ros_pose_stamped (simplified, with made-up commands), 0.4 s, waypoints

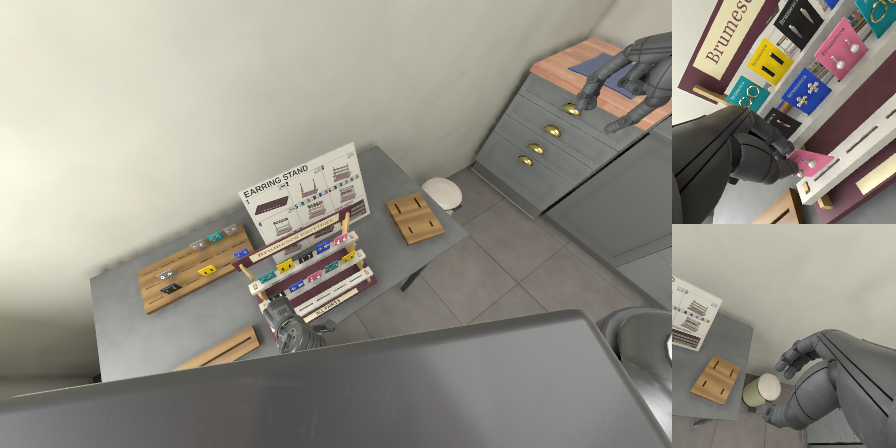R 359 -401 1371, 0 0 -100, 100 0 0, 36, tips 13 15 104, 20 63 105, 5 63 105, -9 34 56, -18 32 50. L 264 107 900, 3 21 -98, -92 -38 -11, 0, tips 13 -35 105, 20 -44 106, 6 -46 105, -8 -35 49, -18 -35 44. Base. Camera 118 -12 1576, 51 -7 -86, -14 -99 0
right_pose: {position: {x: 0.3586, y: -0.4008, z: 1.3707}, orientation: {x: -0.706, y: -0.709, z: -0.003, w: 0.000}}
right_gripper: {position: 0.0359}
right_thumb: {thumb_x: 0.0127, thumb_y: 0.0149, thumb_z: 0.1041}
right_index: {index_x: 0.0200, index_y: 0.0634, index_z: 0.1051}
right_middle: {middle_x: 0.0053, middle_y: 0.0634, middle_z: 0.1053}
right_ring: {ring_x: -0.0087, ring_y: 0.0339, ring_z: 0.0557}
right_little: {little_x: -0.0179, little_y: 0.0323, little_z: 0.0496}
left_pose: {position: {x: 0.2636, y: 0.1072, z: 0.8996}, orientation: {x: -0.830, y: 0.548, z: 0.048, w: 0.096}}
left_gripper: {position: 0.0000}
left_thumb: {thumb_x: 0.0125, thumb_y: -0.0348, thumb_z: 0.1048}
left_index: {index_x: 0.0200, index_y: -0.0440, index_z: 0.1058}
left_middle: {middle_x: 0.0055, middle_y: -0.0457, middle_z: 0.1051}
left_ring: {ring_x: -0.0081, ring_y: -0.0350, ring_z: 0.0486}
left_little: {little_x: -0.0182, little_y: -0.0347, little_z: 0.0439}
base: {forward: 0.0000, left: 0.0000, turn_left: 0.000}

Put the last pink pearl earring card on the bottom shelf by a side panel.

right_pose: {position: {x: 0.3587, y: -0.4008, z: 1.3707}, orientation: {x: -0.706, y: -0.709, z: -0.003, w: 0.001}}
right_gripper: {position: 0.0360}
right_thumb: {thumb_x: 0.0129, thumb_y: 0.0143, thumb_z: 0.1041}
right_index: {index_x: 0.0200, index_y: 0.0640, index_z: 0.1051}
right_middle: {middle_x: 0.0052, middle_y: 0.0631, middle_z: 0.1052}
right_ring: {ring_x: -0.0083, ring_y: 0.0336, ring_z: 0.0554}
right_little: {little_x: -0.0174, little_y: 0.0323, little_z: 0.0489}
left_pose: {position: {x: 0.2642, y: 0.1078, z: 0.8905}, orientation: {x: -0.856, y: 0.507, z: 0.054, w: 0.087}}
left_gripper: {position: 0.0005}
left_thumb: {thumb_x: 0.0143, thumb_y: -0.0439, thumb_z: 0.1018}
left_index: {index_x: 0.0190, index_y: -0.0389, index_z: 0.1038}
left_middle: {middle_x: 0.0051, middle_y: -0.0416, middle_z: 0.1032}
left_ring: {ring_x: -0.0082, ring_y: -0.0343, ring_z: 0.0491}
left_little: {little_x: -0.0180, little_y: -0.0347, little_z: 0.0438}
